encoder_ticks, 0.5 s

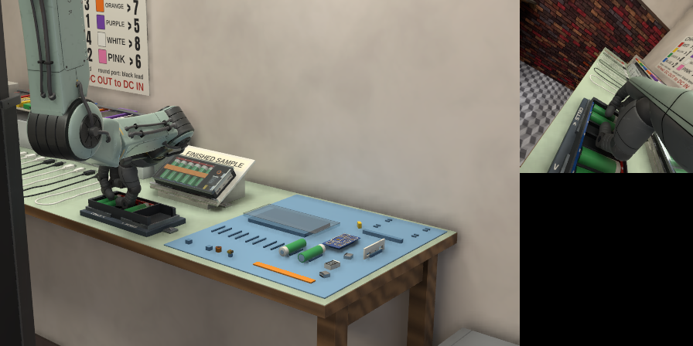R joints -80 -4 88 51 -71 -80, -25 411 22, -22 10 -97, -83 50 24, 5, tips 23 39 129, 24 72 131, 8 54 76, -13 52 68. Torso joints 800. Camera 739 -1201 596, -25 93 -28, 96 26 0
1133,2006,3054,2623,1237,1142,5,23,39,129,24,72,131,8,54,76,-13,52,68,800

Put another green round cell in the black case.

1153,1970,3137,2600,1241,1216,6,22,39,129,24,74,131,8,52,86,-13,51,75,800
